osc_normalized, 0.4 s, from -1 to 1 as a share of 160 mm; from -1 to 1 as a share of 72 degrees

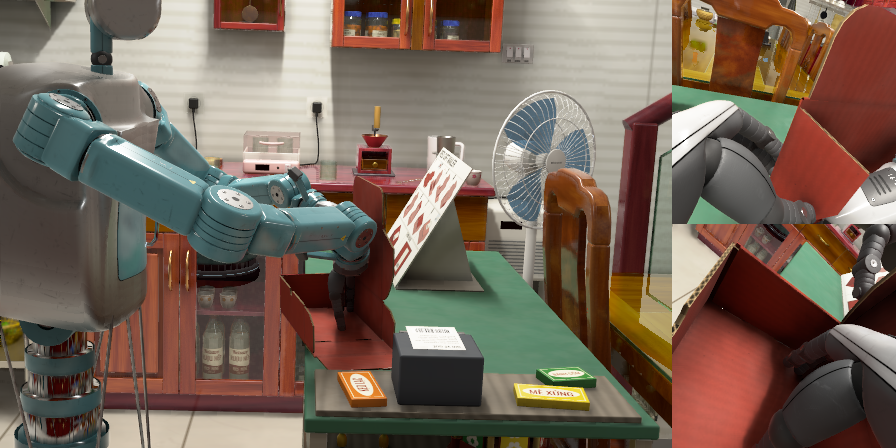R 521 35 14, 0 4 -100, 3 100 4, 96, tips 12 -10 121, 21 104 125, 4 108 125. L 535 110 123, 17 -83 -53, -98 -21 0, 27, tips 14 -18 125, 21 -60 125, 4 -60 125. Base. Camera 565 -1669 510, -4 98 -19, 100 4 4

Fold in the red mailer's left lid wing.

[0.000, 0.000, 0.000, 0.000, 0.000, 0.000, -0.81, 0.013, -0.002, -0.001, 0.000, 0.000, 0.000, -0.001, -0.008, -0.001, 0.029, -0.011, 0.003, 0.002, -0.002, 0.021, 0.80, -0.002, -0.021, -0.007, 0.000, 0.020, -0.001, 0.000, 0.030, -0.005, 0.000, 0.000, 0.000]
